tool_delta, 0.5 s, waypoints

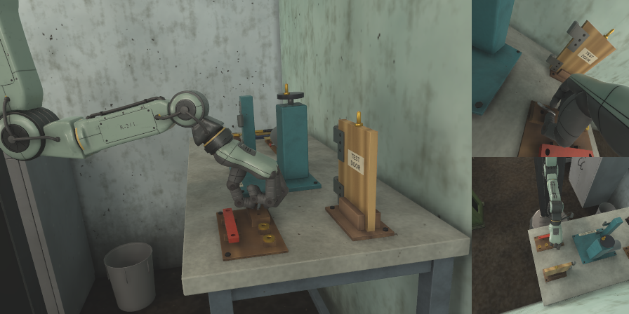R 25 319 690, 0 100 0, 98 0 -18, 5, tips 22 39 128, 24 73 130, 8 52 90, -13 48 80. Camera 339, -2 27 96, 100 8 0

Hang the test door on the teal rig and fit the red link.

R500499502501500500495t500505500i500496501m499500500r500500499
